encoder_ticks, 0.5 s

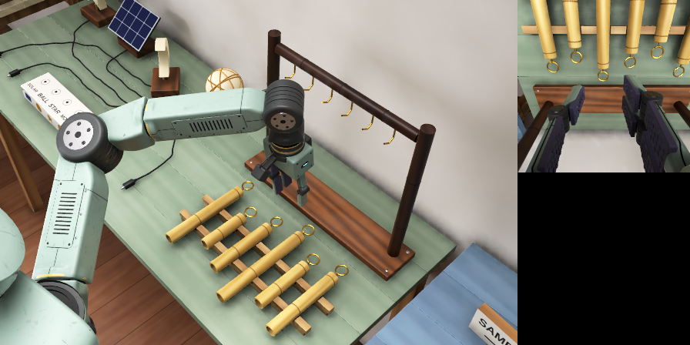R joints -37 112 75 92 73 98 133, 741 -122 214, 14 -3 -99, 21 98 0, 45. Torso joints 538. Camera 35 -533 1141, 56 39 -73, 58 -82 0
1625,3324,2898,3097,2876,3163,3557,45,538

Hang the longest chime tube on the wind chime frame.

1626,3327,2895,3093,2874,3167,3559,45,487
